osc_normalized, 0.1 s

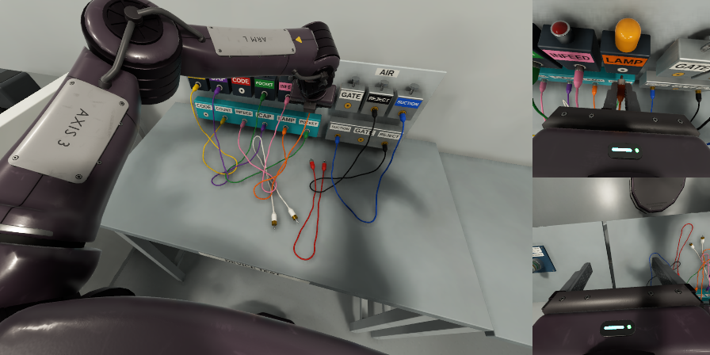R 344 -385 381, 0 0 -100, 0 100 0, 110. L 734 26 184, 64 -1 -77, -2 -100 0, 13. Base. Head 14 52. Camera 129 16 582, 60 15 -79, 24 -97 0

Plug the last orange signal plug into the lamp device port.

[0.000, 0.000, 0.000, 0.000, 0.000, 0.000, -1.00, 0.010, -0.001, -0.003, 0.000, 0.000, 0.000, 1.00, 0.000, 0.000, 0.000, 0.000, 0.000]
